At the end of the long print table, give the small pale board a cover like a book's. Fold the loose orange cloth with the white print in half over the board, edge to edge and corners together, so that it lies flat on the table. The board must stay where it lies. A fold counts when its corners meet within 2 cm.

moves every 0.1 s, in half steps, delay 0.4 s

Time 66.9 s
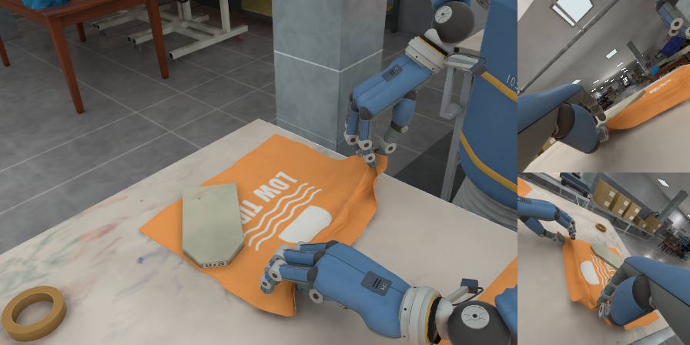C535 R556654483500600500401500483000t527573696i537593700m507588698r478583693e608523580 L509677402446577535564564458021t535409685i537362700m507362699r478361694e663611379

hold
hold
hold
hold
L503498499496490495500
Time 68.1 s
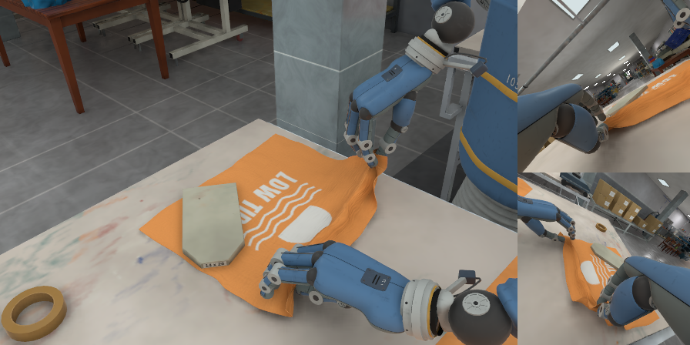C535 R556654483500600500401500483000t527573696i537593700m507588698r478583693e608523580 L509678402447579530568561460021t535409685i537362700m507362699r478361694e665608377

L501500489493478496500
L503498495496488498500
hold
hold
hold
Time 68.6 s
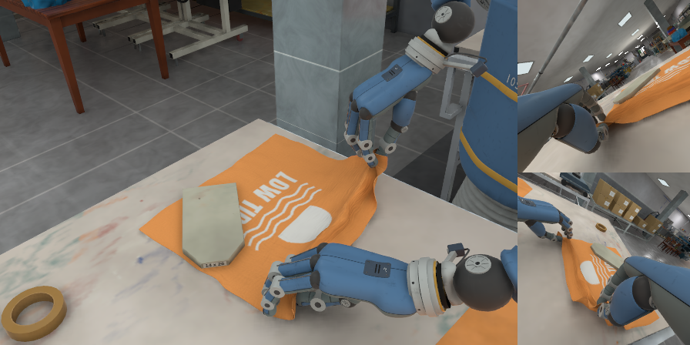C535 R556654483500600500401500483000t527573696i537593700m507588698r478583693e608523580 L509680398448585512580553472021t535409685i537362700m507362699r478361694e670602376

hold
L501494503
hold
L501492503
hold
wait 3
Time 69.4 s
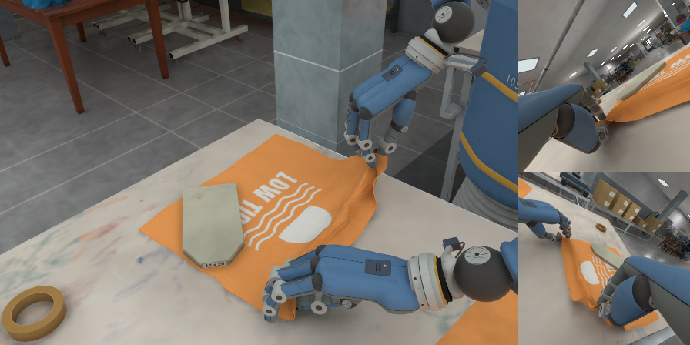C535 R556654483500600500401500483000t527573696i537593700m507588698r478583693e608523580 L509681396448585507583552478021t535409685i537362700m507362699r478361694e671601376

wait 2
Li500512500
Li502506502
Li503506502
Li502506501
Li501507501
Li500507501
Li500507501
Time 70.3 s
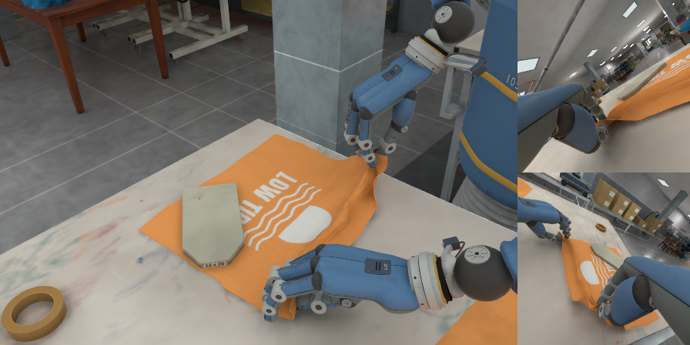C535 R556654483500600500401500483000t527573696i537593700m507588698r478583693e608523580 L509680396448585507583552478017t535409685i537370700m507362699r478361694e671600376

Li499509500
Li499510499
Li499510499
Li500509499
Li500509499
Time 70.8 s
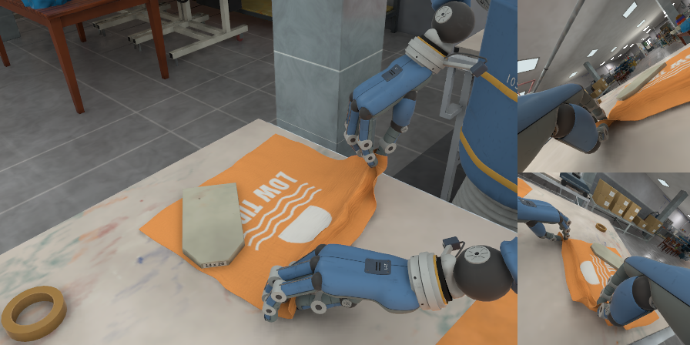C535 R556654483500600500401500483000t527573696i537593700m507588698r478583693e608523580 L509680396448585507583552478013t535409685i540378702m507362699r478361694e671600376

Li500509499
Li499509499
Li499510498
Li499511498
hold
